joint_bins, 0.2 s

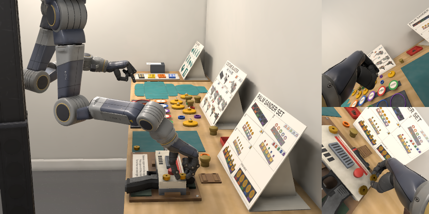R joints 70 7 -22 85 34 -70 -59, 392 -430 64, 0 0 -100, 100 10 0, 16, tips 13 31 123, 23 62 124, 6 61 124, -10 41 58, -21 40 52. L joints 26 -20 16 112 78 -58 -78, 410 274 220, 62 -16 -76, -74 20 -65, 0, tips 21 -44 80, 17 -48 125, 6 -44 74, -10 -40 66, -22 -39 59. Torso joints 796. Base. Camera -35 -1524 614, 30 92 -27, 95 -30 1

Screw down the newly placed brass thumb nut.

117 106 126 148 77 163 218 4 128 128 128 128 128 128 128 128 128 127 129 127 128 129 127 128 128 128 128 128 128 128 0 128 128 128 128 128 128 128 128 128 128 128 128 128 128 128 128 128 128 128
